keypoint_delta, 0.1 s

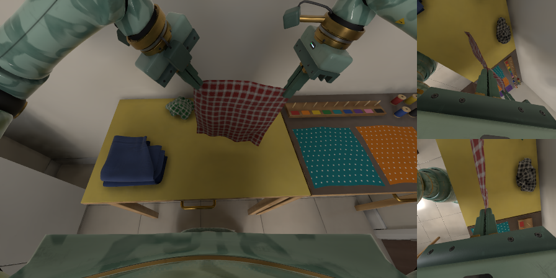R 197 263 303, -21 98 0, 0 0 100, 2. L -29 235 302, 46 86 22, 60 -48 64, 1. Base. Head 0 58. Camera 1306, 0 85 53, 100 0 0

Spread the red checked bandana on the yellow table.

R499495500508502506508502497 L502503500496503498502498503 B500500500
